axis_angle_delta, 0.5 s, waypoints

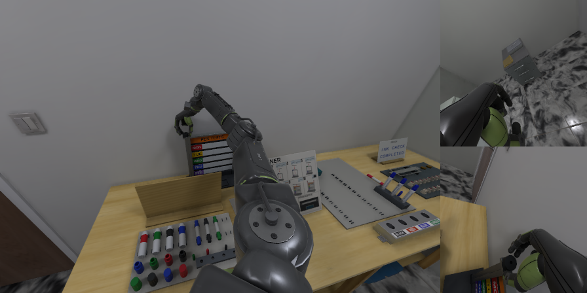R 498 -656 328, -1 0 -100, 100 4 -1, 34, tips 15 22 124, 24 72 126, 6 71 125, -10 40 66, -21 39 59. L 521 566 351, -2 -3 -100, -66 -75 4, 19, tips 17 -23 106, 17 -71 108, 6 -44 74, -10 -40 66, -21 -39 60. Base. Head -66 31. Camera 59 -83 678, 34 -78 -52, -92 -40 0

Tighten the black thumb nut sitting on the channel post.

right position: 0.0 0.0 -0.1; rotation: -0.17 0.51 -0.84 0.2; gripper: 2.2; thumb: 0.0 0.6 0.0; index: 0.0 -0.7 0.0; middle: 0.0 -0.5 0.0; ring: 0.0 0.0 0.0; little: 0.0 0.0 0.0
left position: 0.0 0.0 0.0; gripper: 2.0; thumb: 0.0 0.0 0.0; middle: 0.0 0.0 -0.1; ring: 0.0 -0.1 -0.1; little: 0.0 0.0 0.0
base: 0.0 0.0 0.0
head: 0.1 0.0
